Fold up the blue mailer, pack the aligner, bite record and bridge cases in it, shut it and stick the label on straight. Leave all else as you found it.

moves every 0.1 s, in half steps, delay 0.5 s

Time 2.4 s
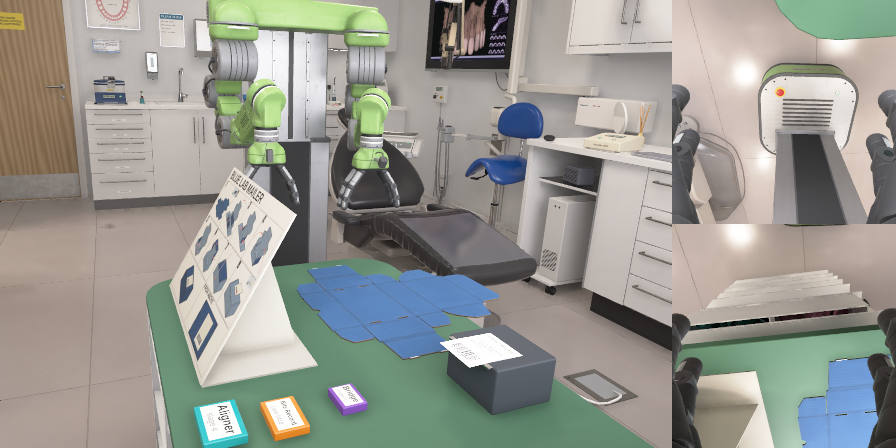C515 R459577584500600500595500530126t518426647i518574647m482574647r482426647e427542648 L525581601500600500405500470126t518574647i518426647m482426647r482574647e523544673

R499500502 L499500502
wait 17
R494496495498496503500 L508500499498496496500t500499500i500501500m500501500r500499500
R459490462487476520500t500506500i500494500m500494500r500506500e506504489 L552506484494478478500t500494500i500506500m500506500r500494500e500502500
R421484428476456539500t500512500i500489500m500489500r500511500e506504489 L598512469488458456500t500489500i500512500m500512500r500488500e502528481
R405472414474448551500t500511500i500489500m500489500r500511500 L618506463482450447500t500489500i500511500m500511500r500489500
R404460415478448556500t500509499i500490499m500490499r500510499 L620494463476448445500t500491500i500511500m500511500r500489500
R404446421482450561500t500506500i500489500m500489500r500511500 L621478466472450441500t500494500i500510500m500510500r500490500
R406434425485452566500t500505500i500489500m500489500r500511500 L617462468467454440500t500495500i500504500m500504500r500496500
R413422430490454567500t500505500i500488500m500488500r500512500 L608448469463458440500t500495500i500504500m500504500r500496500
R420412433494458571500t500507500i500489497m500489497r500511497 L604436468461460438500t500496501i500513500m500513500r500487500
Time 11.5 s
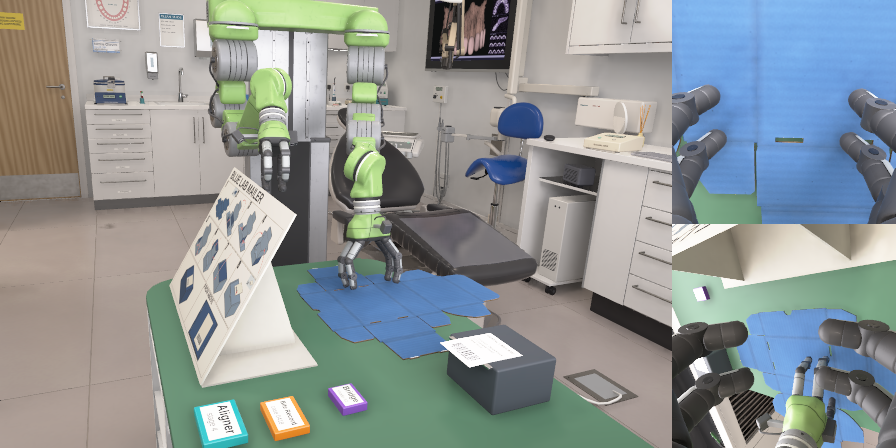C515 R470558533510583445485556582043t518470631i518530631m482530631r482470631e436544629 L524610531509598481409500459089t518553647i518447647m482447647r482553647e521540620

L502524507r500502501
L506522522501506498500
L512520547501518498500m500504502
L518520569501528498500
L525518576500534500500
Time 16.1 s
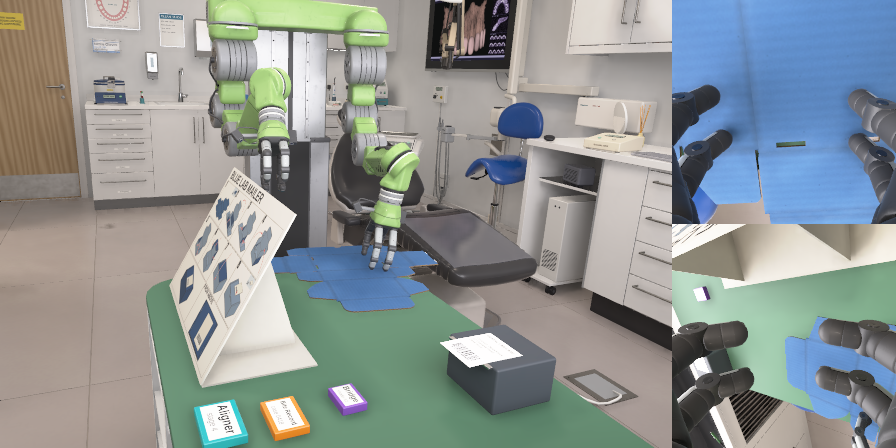C515 R470558533511583445485556581043t518470631i518530631m482530631r482470631e436544629 L529610573481598496487502599089t518552647i518447647m482452647r482559646e527552651

R514484485500498500500 L534420475519450522500t500495494i500513486m500511490r500488492
R515486484500496500500 L536430472522446524500t500492490i500511488m500511493r500488486
R516486482 L537436470522446524500t500489490i500510494m500510498r500489487
R516486482498496499500 L538438473520446523500i500509498m500506500r500490492e539452462
R515486484 L536438475519446524500t500495497i500505500m500504500r500489497
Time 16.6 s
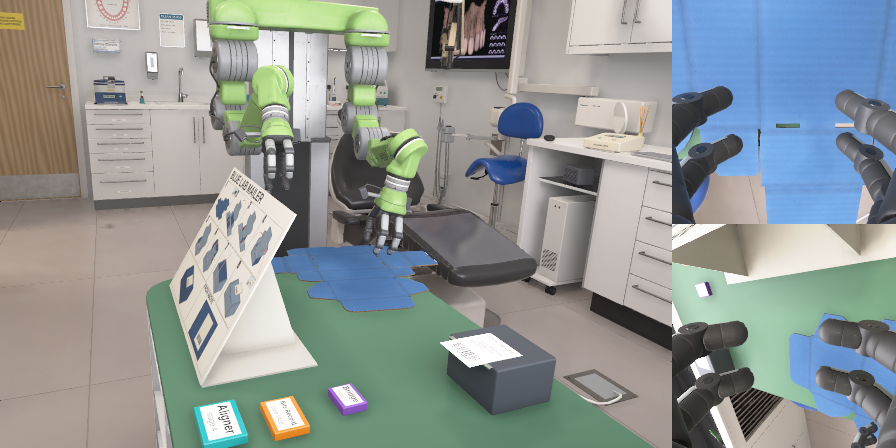C515 R473556530511583446483556581043t518470631i518530631m482530631r482470631e438542625 L532596571473596499471493595064t518541643i518461642m482464637r482546646e530544647

R512486484498498499500 L535438474519444524500t500496499i500504500r500494499e539464472
R513486482500496500500 L535438474520444523500t500494500r500495500e538478476
R515486484 L535440474520446523500t500500499i500503499m500502499r500495499e536486479
R515486484500498500500 L535440474520446523500t500499498i500507497m500507497r500491497e535486484
R513488482498496499500 L534440475520444523500t500500499i500501500m500501500r500499500e531484488
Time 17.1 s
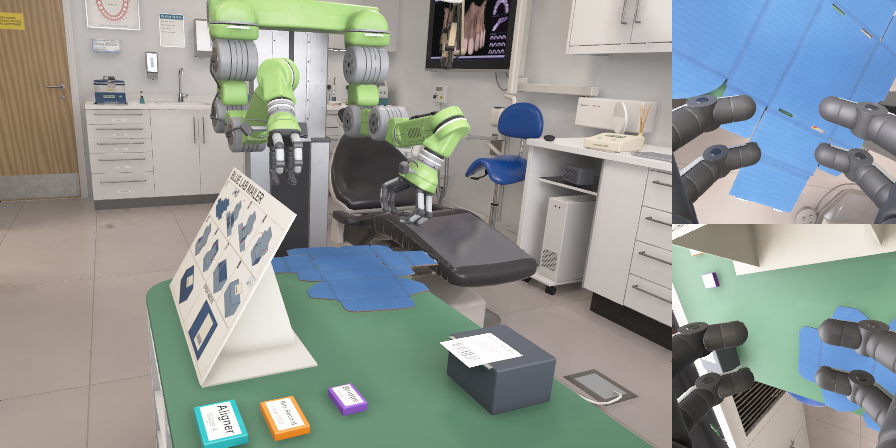C515 R477552525513583446481556581043t518470631i518530631m482530631r482470631e441539619 L542578563452588497433465566036t518528631i518476631m482477631r482527631e540528636

R513486482 L534438475520444523500t500495499i500504498m500504498r500496498e532484491
R513486482500498500500 L534438475519446524500t500497501i500496501m500496501r500504501e528488493
R513486482500498500500 L534440475519446524500e525486496
R513486482498496499500 L534440475520444523500e521488498
R511490488 L524452481515458516500e514494501
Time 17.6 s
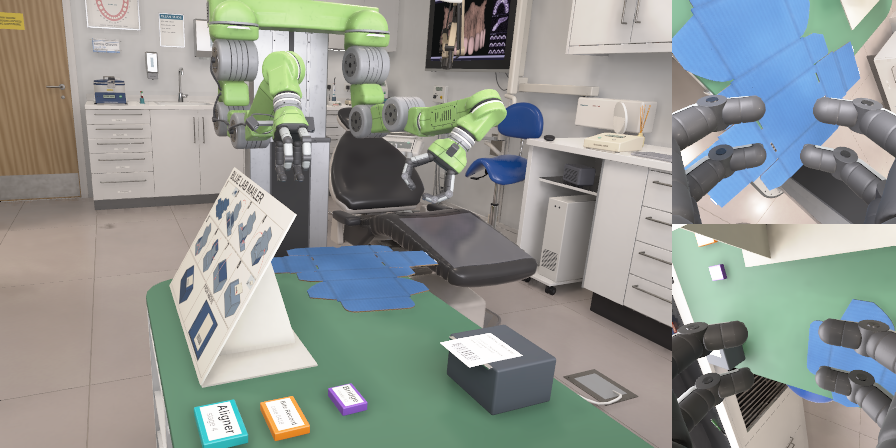C515 R482549519515583446478556580043t518470631i518530631m482530631r482470631e444536613 L551562555438577484422440516027t518525629i518482629m482482629r482518629e550522631

R504494495 L508476493506480509500
hold
hold
hold
L499500502
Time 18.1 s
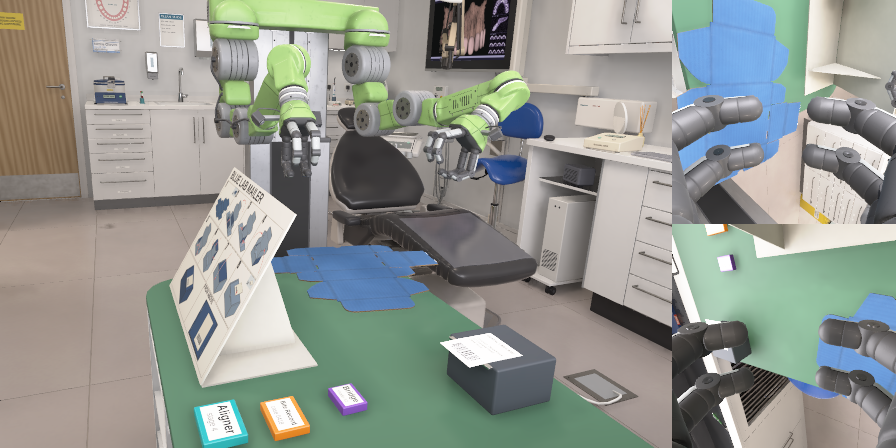C515 R486546514516583447476556580043t518470631i518530631m482530631r482470631e447533608 L560546548435567466440426469027t518522630i518478630m482478630r482522630e556519631

hold
R496500502
hold
hold
hold
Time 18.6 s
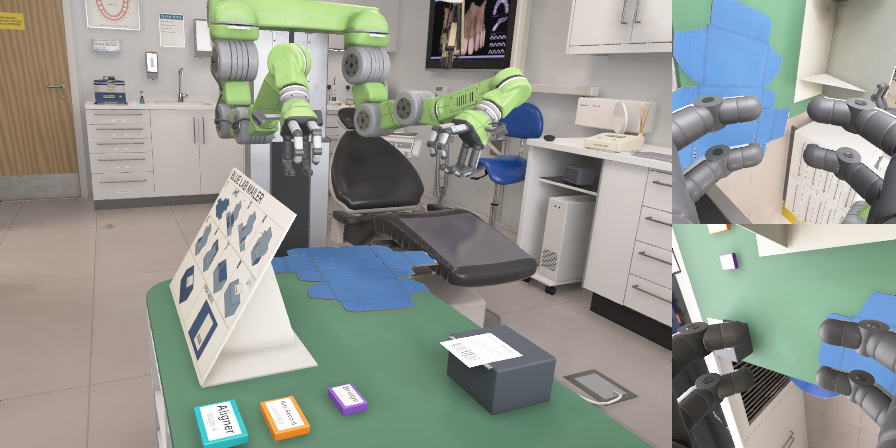C515 R486545514517583446476556579043t518470631i518530631m482530631r482470631e447533608 L560545548435567464442425468027t518522630i518478630m482478630r482522630e556519631

B497502498
B488508491
B476516482
R502492511499500502500 B465524475
B458529470
B454532466
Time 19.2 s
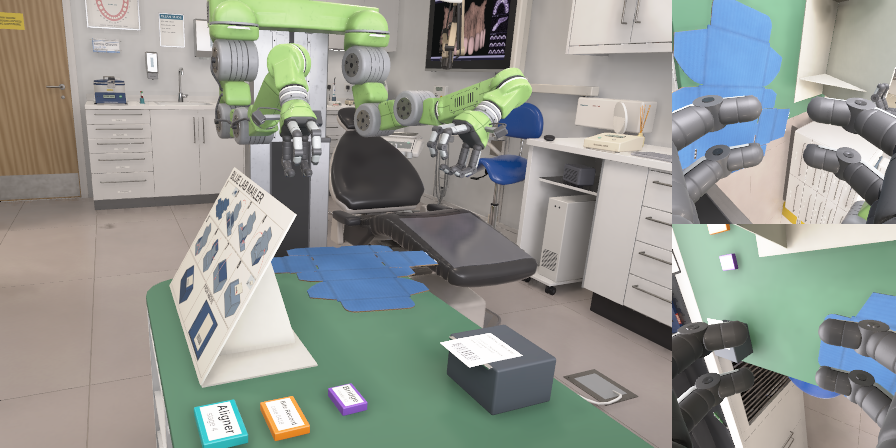C515 R486546514517583446476556579043t518470631i518530631m482530631r482470631e447533608 L561545548435567464442425468027t518522630i518478630m482478630r482522630e556519631

B453533466
B457530468
B464525473
B474518480
B486510489
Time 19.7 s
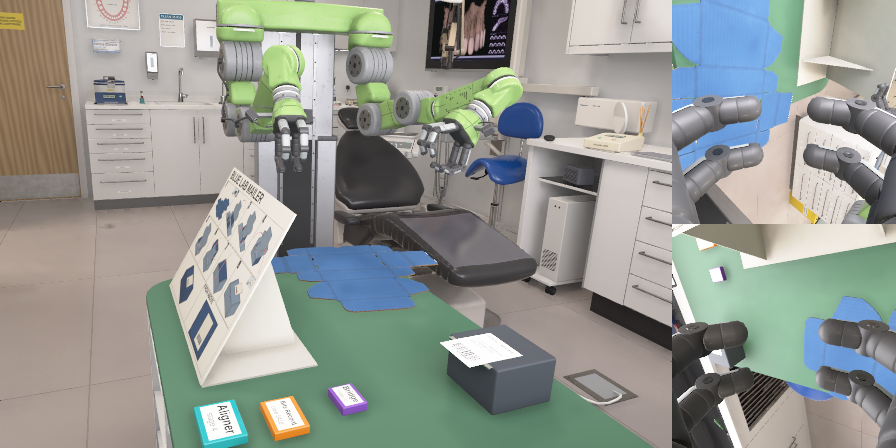C515 R477545533511583445483556581043t518470631i518530631m482530631r482470631e447533633 L555545560432567470439425473027t518522630i518478630m482478630r482522630e558519646

R492504497
L494502495501500498500
hold
hold
L503494510
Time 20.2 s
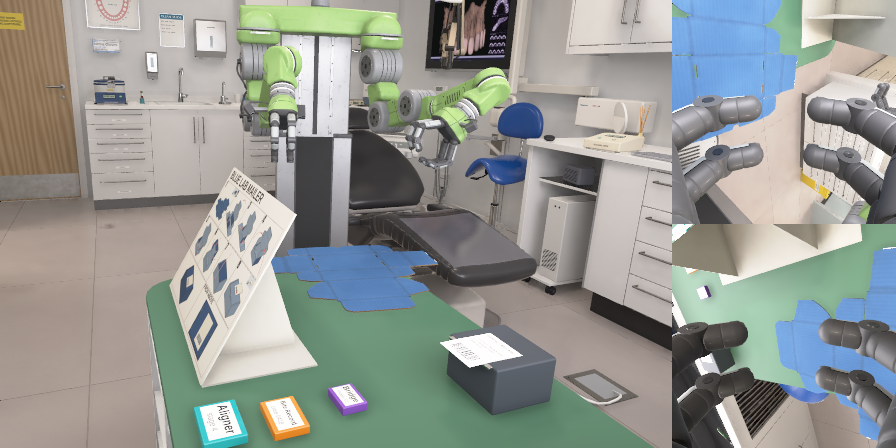C515 R471545556506583444491556582043t518470631i518530631m482530631r482470631e450533655 L551545575429566477437425480027t518522630i518478630m482478630r482522630e562519657

hold
hold
hold
hold
hold
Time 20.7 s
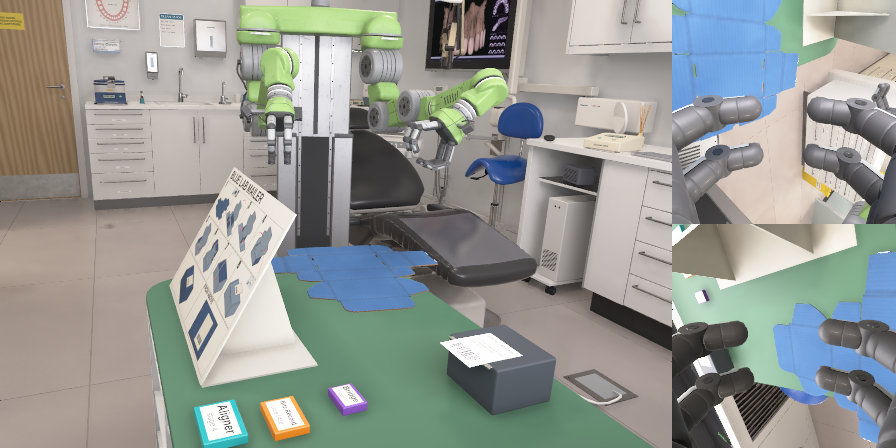C515 R470546555506583445491556583043t518470631i518530631m482530631r482470631e450533655 L550546574429567477436426479027t518522630i518478630m482478630r482522630e561519657

R498500503 L499500504
R499508504e501510498 L499508504e501510498
R499520504e500522497 L499520504e501522496
R499532502e501534496 L499532502e501534496
R500542500e500540497 L497540500e501542496
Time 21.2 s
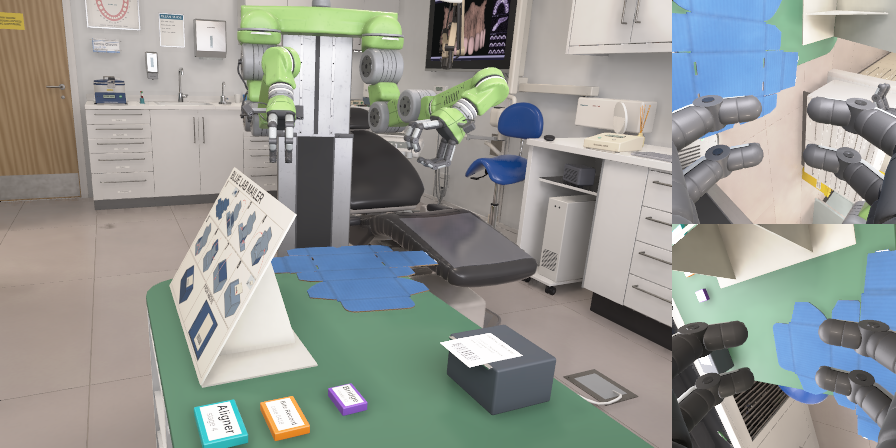C515 R470546555506583445491556583043t518470631i518530631m482530631r482470631e450533655 L550546574429567477436426479027t518522630i518478630m482478630r482522630e561519657

R499550502e500546500 L497548500e500546497
R498550503e500548500 L499550502e501546498
R498546503e501546498 L499548504e501546498
R499542502e500542497 L499542504e501544498
R499540502e500542497 L499540502e500542497
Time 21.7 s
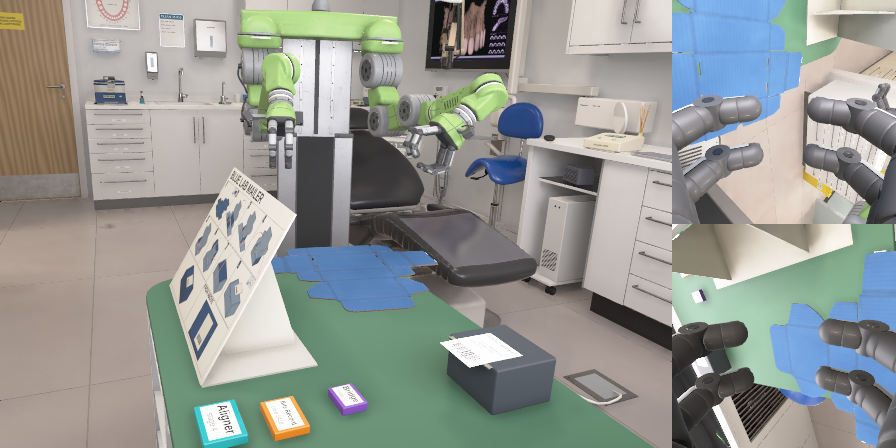C515 R470552556506583444491556583043t518470631i518530631m482530631r482470631e450540655 L550551575429567477436426479027t518522630i518478630m482478630r482522630e561526657

R499540502e500542497 L499540502e501542496
R499540502e500542497 L498540503e500542497
R499540502e500542497 L498540503e500542497
R499540502e500542497 L499540502e501542496
R499538502e500540497 L499538502e501542496
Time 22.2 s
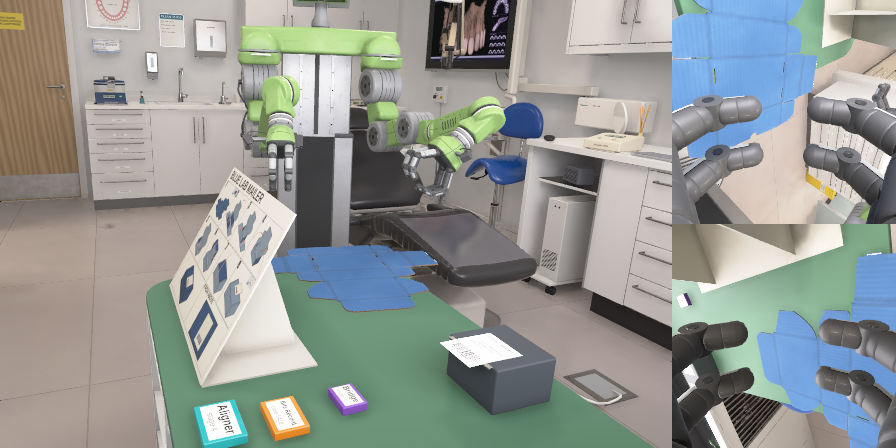C515 R470565556506583444491556583043t518470631i518530631m482530631r482470631e450552655 L550565575429567477436426480027t518522630i518478630m482478630r482522630e561539657

R499540502e501542498 L499540502e501542498
R499540502e501542498 L499540502e501542498
R498540503e501542498 L498540503e501542498
R499540504e501542498 L498540503e501542498
R499540502e501540498 L499538502e501540498
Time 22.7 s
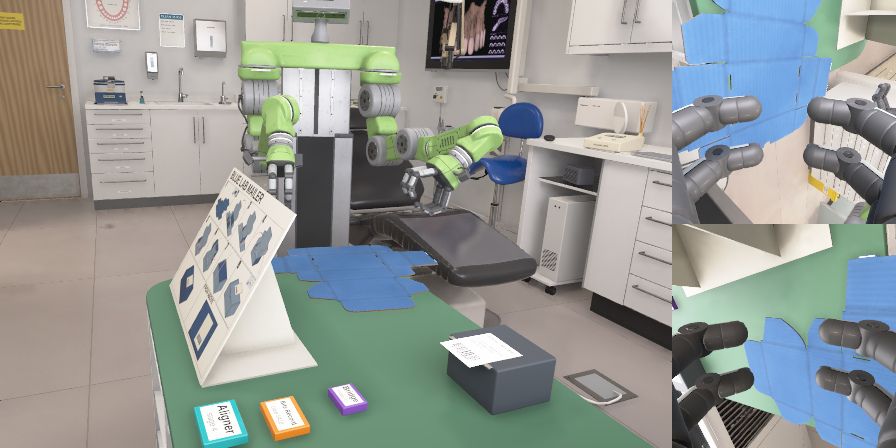C515 R470577555506583444491556583043t518470631i518530631m482530631r482470631e450564655 L550576574429567477436426479027t518522630i518478630m482478630r482522630e561550657

R499532502e501534496 L499530502e501536496
R499520502e502528494 L499520502e501528496
R499508502
L500500503
hold
